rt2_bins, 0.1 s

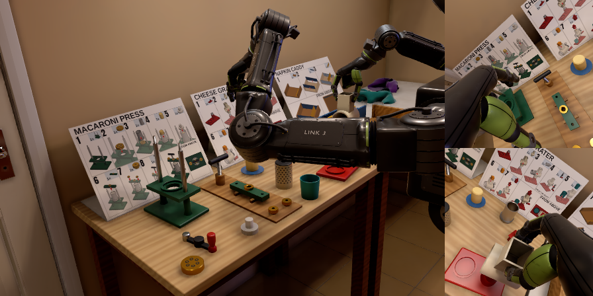R 477 -259 250, -3 19 -98, 99 13 0, 36, tips 16 20 124, 24 71 125, 7 71 125, -10 43 56, -22 42 51. L 536 142 331, 0 0 -100, -100 0 0, 96, tips 15 12 123, 23 -106 124, 6 -106 125, -10 -40 66, -22 -39 60. Base. Camera -205 918 611, 69 -62 -36, -69 -72 -8

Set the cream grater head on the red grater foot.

0 128 128 125 128 128 128 198 128 128 128 128 128 128 128 128 128 128 128 128 128 128 128 128 128 128 128 128 128 0 128 128 128 128 128 128 128 128 128 128 128 128 128 128 128 128 128 128
